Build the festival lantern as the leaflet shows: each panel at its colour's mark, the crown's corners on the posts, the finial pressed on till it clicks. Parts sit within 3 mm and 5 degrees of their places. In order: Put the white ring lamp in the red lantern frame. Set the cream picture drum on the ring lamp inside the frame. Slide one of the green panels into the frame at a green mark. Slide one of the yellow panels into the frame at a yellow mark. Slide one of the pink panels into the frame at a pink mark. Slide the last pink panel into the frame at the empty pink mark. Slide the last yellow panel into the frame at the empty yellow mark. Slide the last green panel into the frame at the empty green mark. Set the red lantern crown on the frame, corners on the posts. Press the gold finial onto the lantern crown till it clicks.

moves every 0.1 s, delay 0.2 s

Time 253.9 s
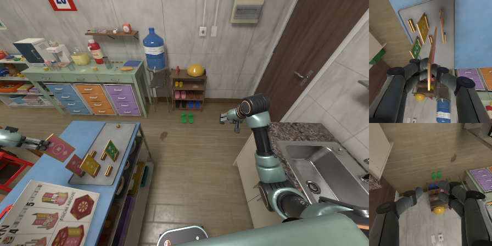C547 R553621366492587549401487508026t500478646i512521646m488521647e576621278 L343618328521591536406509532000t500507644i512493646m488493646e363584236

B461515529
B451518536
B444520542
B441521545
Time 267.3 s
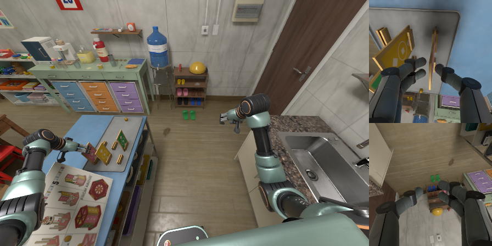C547 R553621366492587549401487508026t500478646i512521646m488521647e576621279 L349665349510594533401509506015t500516646i512485647m488484647e386603261

Lt500495500i500506500m500505500
Lt500495500i500506500m500505500
Lt500495500m500505500
Lt500499500i500502499m500503500
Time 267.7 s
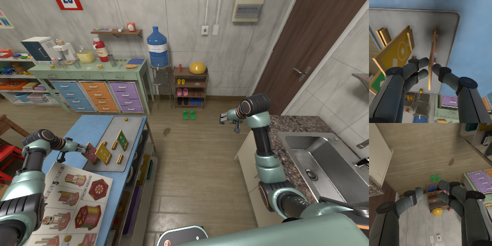C547 R553621366492587549401487508026t500478646i512521646m488521647e576621279 L349665349510594533401509506003t500510646i512491647m488490647e386603261

L501499499t500488494i500511495m500509496
Lt500476485i500520489m500518490
Lt500469479i500526485m500524486
hold
hold
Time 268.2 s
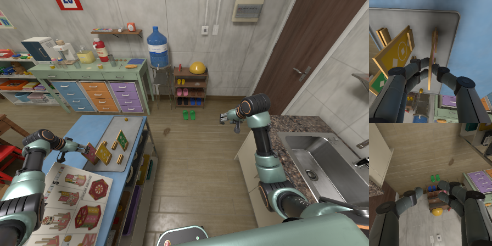C547 R553621366492587549401487508026t500478646i512521646m488521647e576621279 L349665349510594533401509506000t500508645i512493647m488493646e386603261

L501487499t500471481
L500474498
L497461495501500501500
L493454489502501502500
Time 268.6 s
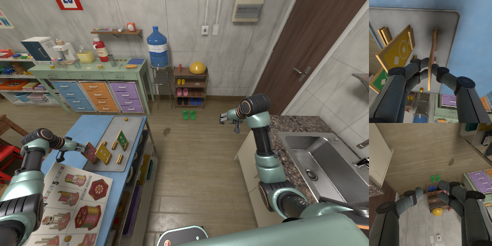C547 R553621366492587549401487508026t500478646i512521646m488521647e576621279 L349658348510594534401509506000t500508645i512493647m488493646e384603260

L484457476504503503500
L475465465506505504500
L471471459505507504500
L470471458504507503500
